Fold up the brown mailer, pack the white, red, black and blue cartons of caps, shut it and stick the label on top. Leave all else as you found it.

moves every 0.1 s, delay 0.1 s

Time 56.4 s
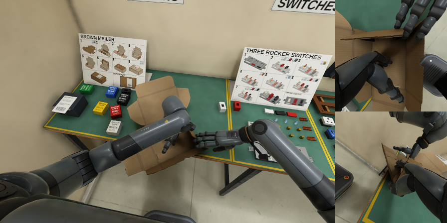C551 R557660324487599503402486517074t521557616i533643597m506652601r478644598e609602237 L505659328466575444468434432096t517510623i529399625m506396624r482396621e439612288 E510552

R493501501m500503497r500503496
R503494500m500501499r500502498 Li501494498
R516486499m500501500r500499501 Li501493498
R527481496m500499502r500496505 Li501492497
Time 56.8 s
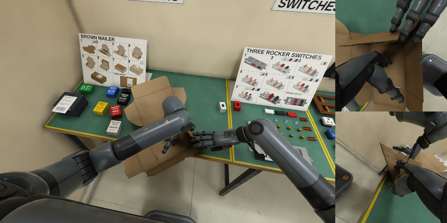C551 R557659324487599503402487518075t521557616i533643597m506654600r478647594e608603237 L506659328466575443468434432095t517510623i528400625m506397625r482396621e439612288 E510552

R536479495499499498500r501494507
R540477495499499497500m500499501r501494507 Li501491497m500497500
R540473496499500496500m500501498r500497504
R537468496499500494500m500503496r500502498 L499506497497501501500i501490496
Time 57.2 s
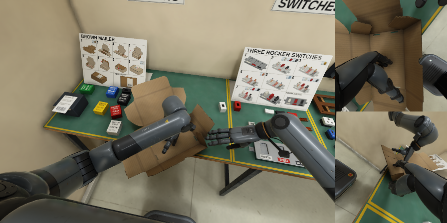C551 R573649322490599502402490517074t521557616i533643597m506653602r479640601e615596234 L506659328466575443468434432096t517510623i528399625m506396624r482396621e439612288 E510552

R534462496498500493500r500503496 Li501490496
R528464497498500493500m500504495r500503496 Li501490496
R515479500 Li501489496
R504494501
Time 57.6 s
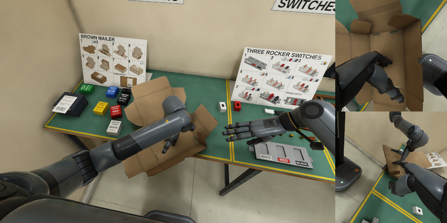C551 R586633320500600501402500518076t521557616i533643597m506656598r478644597e622586231 L505659328465575443467434432096t517510623i529399625m506396624r482396621e439612288 E510552

R501501501m500499500 Li501488495
Rm500499501
Rm500498503 Li501488495
Rm500498503
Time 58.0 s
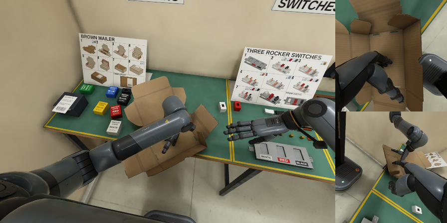C551 R587633320500600500402500518076t521557616i533643597m506655599r478644597e622586231 L506659328466575443467434432096t517510623i529399625m506396624r482396621e439612288 E510552

Li501487495
R500502502m500499500
Rm500500499 Li501486495
Rm500500499
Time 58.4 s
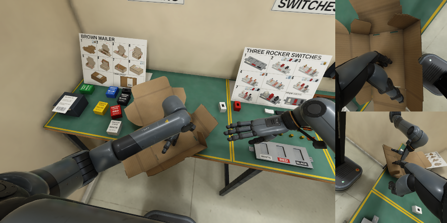C551 R587634320500600500402500518074t521557616i533643597m506653601r478644597e622586232 L506659328466575443467434432096t517510623i529398625m506395624r482396621e439612288 E510552

hold
Rt499493503i499494507m500491510r501491509 Li501486494
Rt496451508i495454527m500439525r505446524 Lm500499501
Rt496448508i495457526m500447522r504457521
Rt498451503i497472515m500471508r502478508
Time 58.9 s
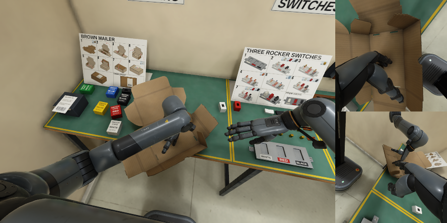C551 R586634320500600500402500518072t519544620i532630609m506634617r480627611e622586232 L506659328466575443467434432096t517510623i529398625m506395624r482396621e439612288 E510552

Rt500473499i499496503m500499499r500502501
Rt500484498m500506499r500505501 Li501486494m500498500
Rt500490498i500501501r500503501 Li502485494
Rt500493498
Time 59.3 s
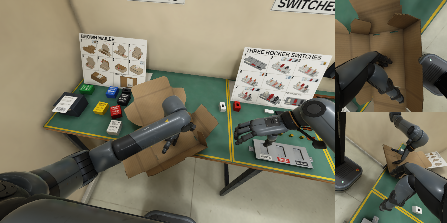C551 R586634320500600500402500518093t517494624i529604624m506605624r482605621e622586232 L506659328465575443467434432096t517510623i529397625m506396625r482396621e439612288 E510552

Ri500502500r500501500
hold
Rt500499500 Lm500498499
hold
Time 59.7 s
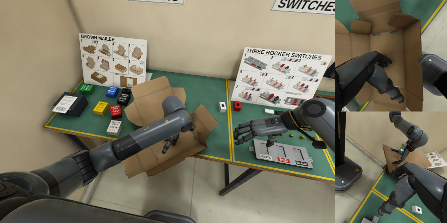C551 R587634320500600500402500518096t517488622i529605624m506607624r482607621e622586232 L506659328466575443467434432096t517510623i529397624m506396625r482396621e439612288 E510552

R495500510499503499500 L499504498
R484497528499509498500 L496498498i501487494
R475495543499513498500 L492493499m500501500
R471495547499514497500 L486493500i501494497
